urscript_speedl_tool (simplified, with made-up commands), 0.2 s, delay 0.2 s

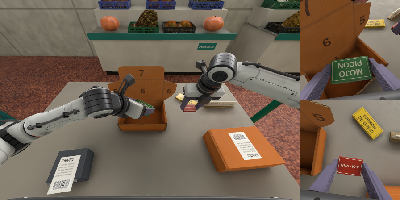R 193 405 319, 0 97 24, 100 0 -1, 60. L -34 388 314, 35 75 57, 85 0 -53, 95. Base. Head 0 48. Camera 554, 0 74 67, 100 0 0

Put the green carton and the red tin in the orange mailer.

right: speedl(in_tool([0.000, 0.000, 0.000, 0.00, 0.00, 0.00]), a=5)
right: rq_move(137)
left: speedl(in_tool([0.033, -0.094, 0.033, 0.48, 0.03, -0.52]), a=5)
left: rq_move(70)
set_base([0.000, 0.000, 0.00])
set_head([0.00, 0.00])
